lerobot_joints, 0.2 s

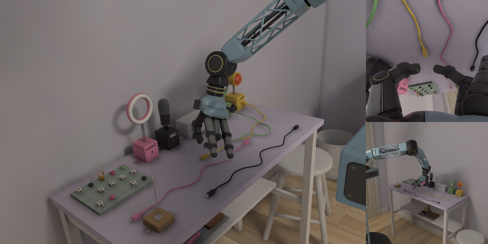R joints 54 75 49 91 -47 41 -149, 746 -172 57, 8 34 -94, -92 40 6, 28, tips 0 -27 158, 30 124 157, 0 24 160, -30 125 157. Torso joints 639. Camera 45 647 625, 63 -66 -40, -75 -66 -9
{"j1.pos": 54.2, "j2.pos": 75.2, "j3.pos": 49.3, "j4.pos": 90.7, "j5.pos": -46.7, "j6.pos": 40.5, "j7.pos": -149.1, "grip.pos": 18, "thumb_x.pos": 0.0, "thumb_y.pos": -26.5, "thumb_z.pos": 157.7, "index_x.pos": 30.3, "index_y.pos": 124.4, "index_z.pos": 157.2, "middle_x.pos": 0.0, "middle_y.pos": 24.4, "middle_z.pos": 160.3, "ring_x.pos": -30.3, "ring_y.pos": 124.5, "ring_z.pos": 157.1, "t1.pos": 638.6}

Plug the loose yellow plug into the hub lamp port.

{"j1.pos": 54.7, "j2.pos": 77.1, "j3.pos": 50.4, "j4.pos": 89.4, "j5.pos": -47.2, "j6.pos": 42.2, "j7.pos": -153.8, "grip.pos": 18, "thumb_x.pos": 0.0, "thumb_y.pos": -26.3, "thumb_z.pos": 157.7, "index_x.pos": 30.3, "index_y.pos": 123.7, "index_z.pos": 157.6, "middle_x.pos": 0.0, "middle_y.pos": 25.0, "middle_z.pos": 159.6, "ring_x.pos": -30.3, "ring_y.pos": 124.7, "ring_z.pos": 157.5, "t1.pos": 638.5}
